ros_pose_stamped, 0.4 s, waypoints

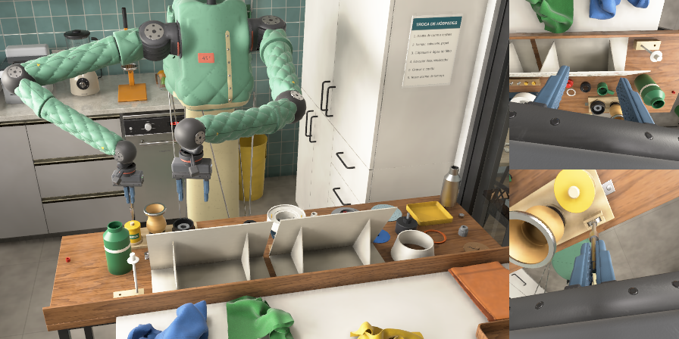R 451 -409 964, 0 0 -100, -25 -97 0, 7. L 918 -211 1232, 0 0 -100, -27 -96 0, 64. Base. Camera 2303 -352 2081, -85 20 -48, 23 97 1
right_pose: {position: {x: 0.4512, y: -0.4092, z: 0.9637}, orientation: {x: 0.992, y: -0.125, z: 0.001, w: 0.000}}
right_gripper: {position: 0.0067}
left_pose: {position: {x: 0.9182, y: -0.2109, z: 1.2325}, orientation: {x: 0.991, y: -0.135, z: -0.002, w: 0.000}}
left_gripper: {position: 0.0643}
base: {forward: 0.0000, left: 0.0000, turn_left: 0.000}

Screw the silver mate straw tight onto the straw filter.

right_pose: {position: {x: 0.4514, y: -0.4088, z: 0.9635}, orientation: {x: 0.844, y: -0.536, z: -0.001, w: -0.001}}
right_gripper: {position: 0.0000}
left_pose: {position: {x: 0.9182, y: -0.2105, z: 1.2326}, orientation: {x: 0.991, y: -0.135, z: -0.002, w: 0.001}}
